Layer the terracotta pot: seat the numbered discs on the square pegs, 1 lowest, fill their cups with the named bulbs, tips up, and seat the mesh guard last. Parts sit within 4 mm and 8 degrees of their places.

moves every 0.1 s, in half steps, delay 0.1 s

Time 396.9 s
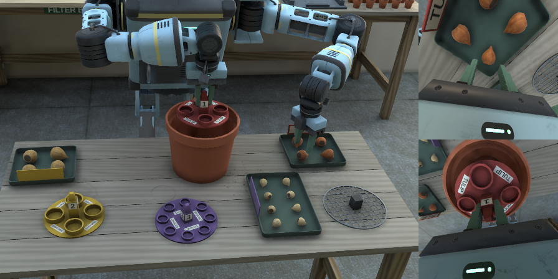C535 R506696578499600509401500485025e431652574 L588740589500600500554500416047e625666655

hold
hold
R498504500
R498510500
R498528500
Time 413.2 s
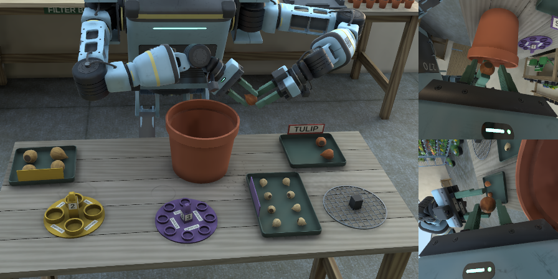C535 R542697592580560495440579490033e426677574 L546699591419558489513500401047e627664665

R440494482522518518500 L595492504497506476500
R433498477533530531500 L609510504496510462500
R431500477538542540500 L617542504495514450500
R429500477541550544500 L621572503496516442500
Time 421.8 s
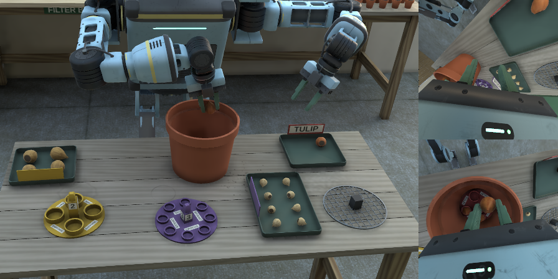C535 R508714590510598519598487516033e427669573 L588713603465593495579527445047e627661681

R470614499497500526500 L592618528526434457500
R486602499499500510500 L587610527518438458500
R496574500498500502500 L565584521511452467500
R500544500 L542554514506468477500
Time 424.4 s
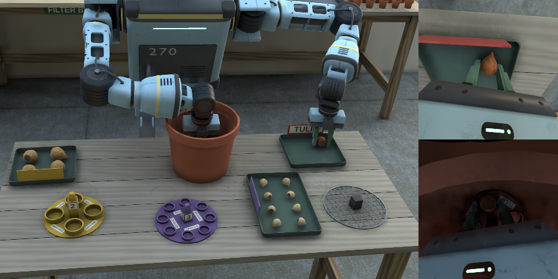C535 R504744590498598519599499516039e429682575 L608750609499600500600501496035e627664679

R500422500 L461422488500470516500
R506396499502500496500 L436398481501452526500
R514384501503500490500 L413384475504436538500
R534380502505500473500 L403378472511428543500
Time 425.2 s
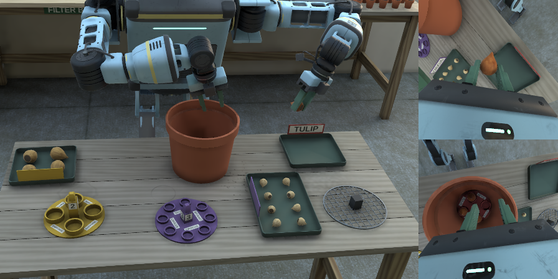C535 R518699590533591527592462514044e426670573 L576707600455589494559535572035e627662675

R585446501513500434500 L398472469540436550500
R570480501510502445500 L398490469544440550500
R552508500508502459500 L404496470545446547500e498514460
R530518501505502475500 L423500476538458540500e497510468
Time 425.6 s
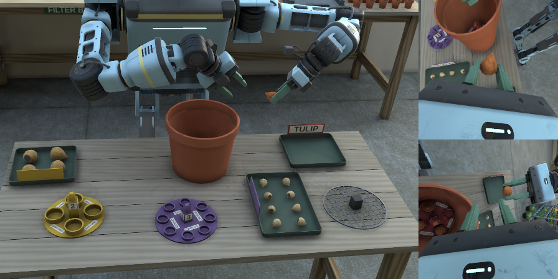C535 R534689590568566534567426510044e426683575 L553701594429570491507519598035e627665667

R512514501 L446502482529472529500e497508474
R502508502500500498500 L469504489518484516500
L487500495507494505500
L496500500500498502500
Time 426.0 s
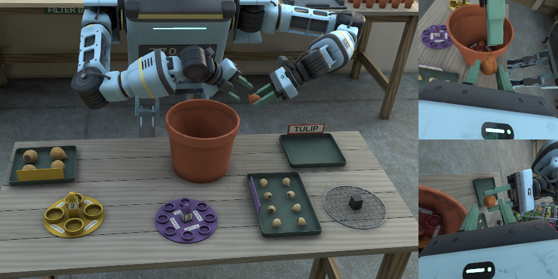C535 R537692591572560534561421508044e425686576 L543701590419558489487500599035e627666663

L500500500
hold
hold
R504502500
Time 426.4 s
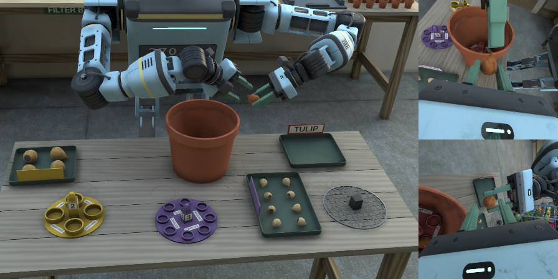C535 R537692591572560534561421508044e425686576 L543701590419558489486500599035e627666663

R508506497498500500500
R518514498
R526520499498500500500
R530522503
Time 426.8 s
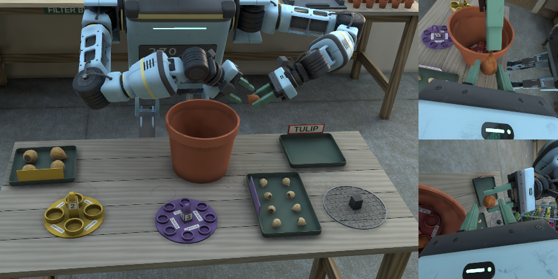C535 R540694590572560534561421509044e428687577 L543701590419558489487500599035e627666663

R528520501
R520516502
R510510501
hold
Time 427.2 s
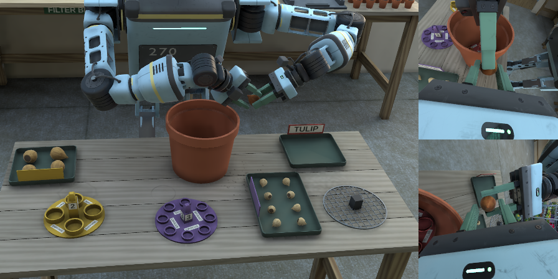C535 R545698591572560533561422509044e432688578 L543701590419558489487500599035e627666663

R500500500500502500486
hold
hold
hold
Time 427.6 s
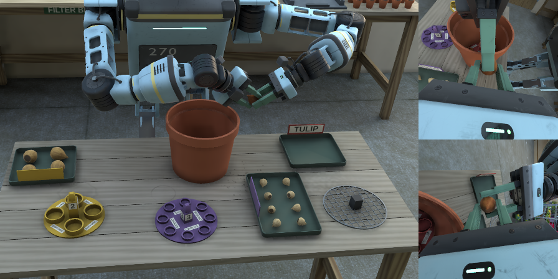C535 R545698591573560533561421509033e432688578 L543701590419558489487500599035e627666663

L500500500500500500512
hold
hold
hold
hold
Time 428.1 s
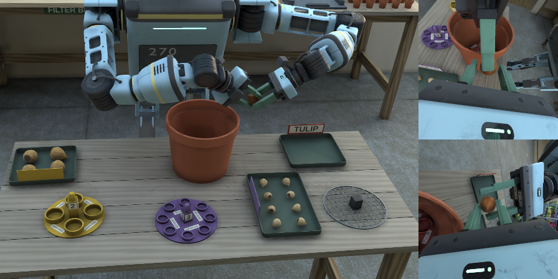C535 R545698591573560533561422509033e432688578 L543701590419558489487500599047e627666663

R496496498 L508494501
R489492495 L519488504
R487488493 L526486503
R483490494 L528490503
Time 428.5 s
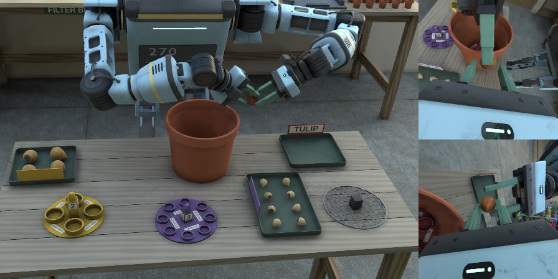C535 R544697590573560533561422509033e431688577 L545699591419558489487500599047e627665665

R477494490502502504500 L518496502
R466498485507508509500
R455500479514520523500
R445500476524534538500
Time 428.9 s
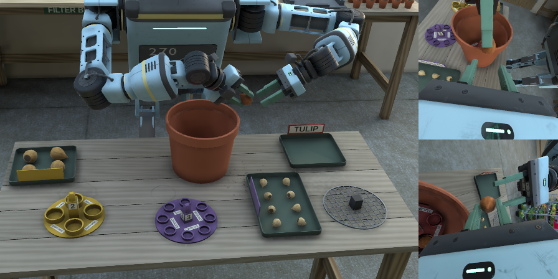C535 R538696587571563532566425503033e427686577 L549698591419558489487500599047e627665667

R441500474532548551500
R441506476532558557500
R445526478528564555500
R454552481524568554500
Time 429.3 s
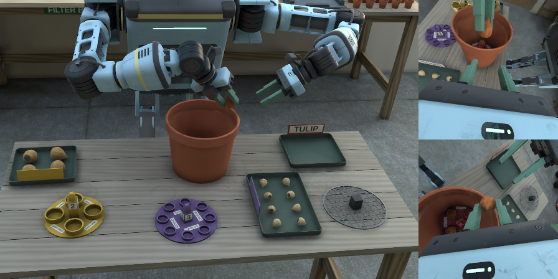C535 R525697582554581524581457460033e422676574 L549698591419558489487500599047e627665667

R468582485520572552500
R485606494515572549500
R496618498510562541500
R498616498505548530500
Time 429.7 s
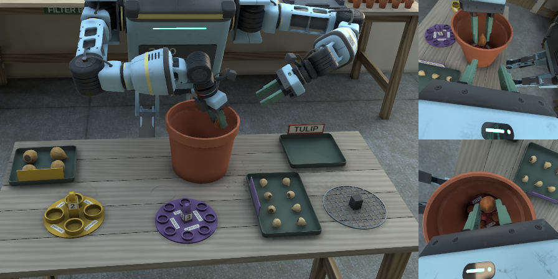C535 R519720579528595513554495416033e427675574 L549698591419558489487500599047e627665667

R498600500502530518500
R498578500501514508500 L500500500
R500544500
R502520500
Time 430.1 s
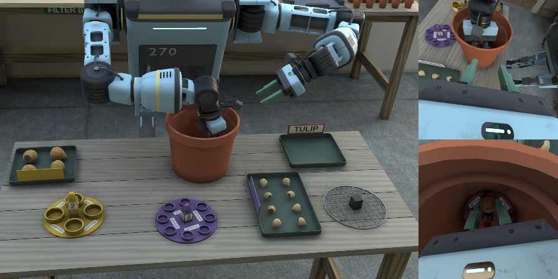C535 R519737579522597511541501409033e430682576 L549698591419558489487500599047e627665667

hold
hold
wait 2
R498502500
R496506500500502498500
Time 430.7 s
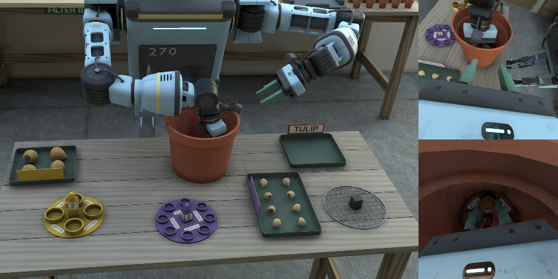C535 R519738579522597510541500409033e430682576 L549698591419558489487500599047e627665667

R496514498e492502499
R496522498502500498500
R498526498
R498526500
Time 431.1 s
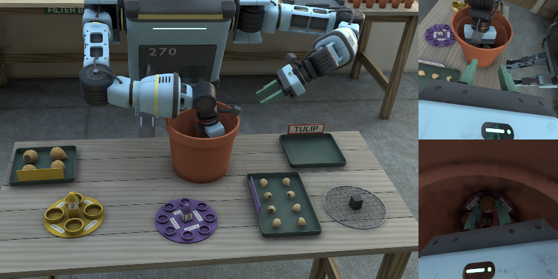C535 R518741579523597511541500409033e429684576 L549698591419558489487500599047e627665667

R500518500
R500508500
hold
R500502500500500500510
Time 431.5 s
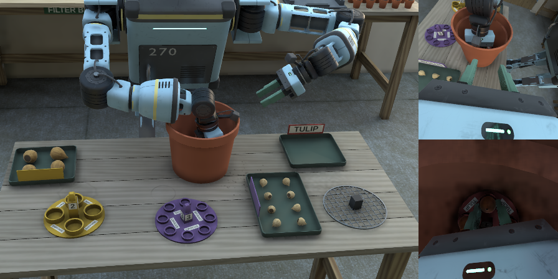C535 R518745579524597511541500409033e429686576 L549698591419558489487500599047e627665667

R500500500500500500506
R500500500
hold
R500498500
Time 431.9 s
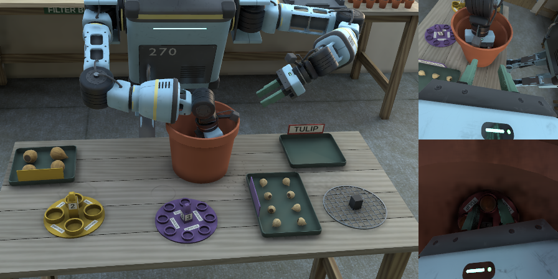C535 R518745579524597511541500409039e429686576 L549698591419558489487500599047e627665667

R500492500
R500480500
R500452500
R496422496498498500500
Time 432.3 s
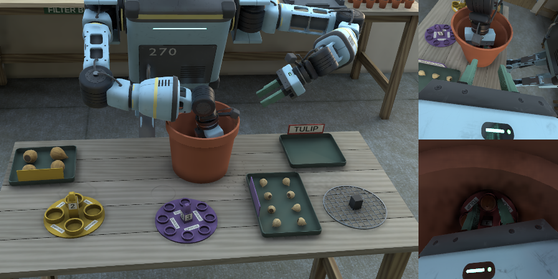C535 R518742579523597511541500409039e429685576 L549698591419558489487500599047e627665667

R480398486498492500500
R461382474496484500500
R435378459494476503500
R414382445490468503500
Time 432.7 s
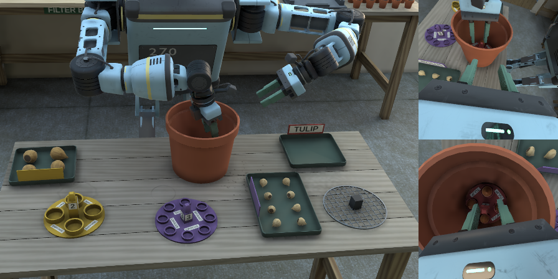C535 R510715573522597510551497414039e422670573 L549698591419558489487500599047e627665667

R401396436490462503500
R398420434490460503500
R396454431490458503500
R396480431490458505500
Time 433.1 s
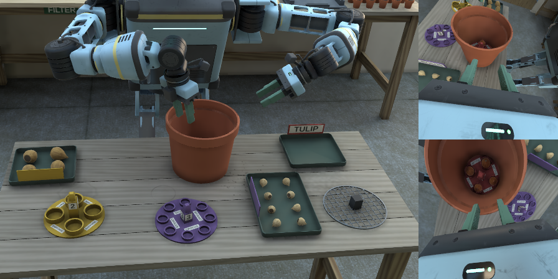C535 R491698561518598507571492430039e410661573 L549698591419558489487500599047e627665667

R396494433490460505500
R398498432490460505507e445490514
R398500434492460505500e447490516
R398502434492460505500
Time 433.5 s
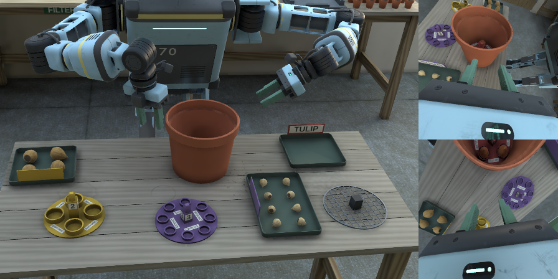C535 R468697546512599505589492455046e396659576 L549698591419558489487500599047e627665667

R398510432492460505500
R398518432493460507500
R398546434495458507500
R398576434495458507500
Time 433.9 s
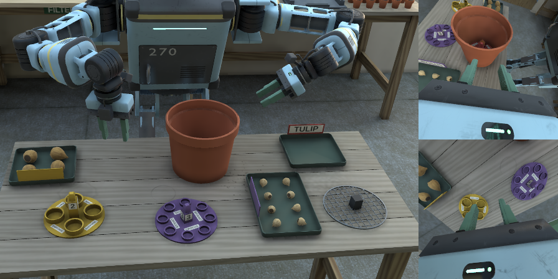C535 R445700531507600503599494484046e386660579 L549698591419558489487500599047e627665667

R398600432493460507500
R405606438494462505500
R426590452496470504500
R450564467496480504500
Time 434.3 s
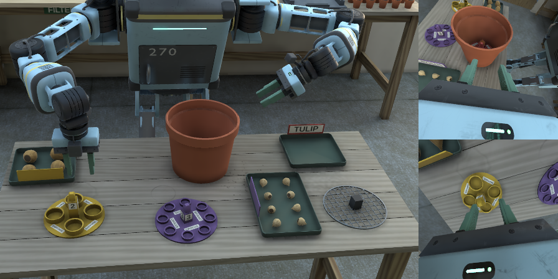C535 R423722516501600501599499515046e382669581 L549698591419558489487500599047e627665667

R476532482496488502500
R491510493
hold
hold
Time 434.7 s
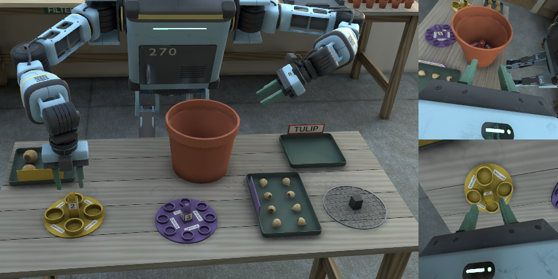C535 R419727514500600500598500521046e382670581 L549698591419558489487500599047e627665667

hold
R502506498
R504512496
R503528494500498500500
R503544490
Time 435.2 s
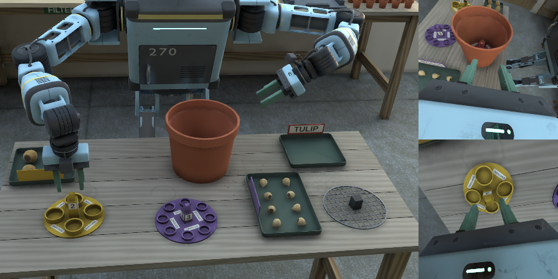C535 R420730513500600500598500521046e383672581 L549698591419558489487500599047e627665667

R503556492
R502554498
R500542500
R500526500
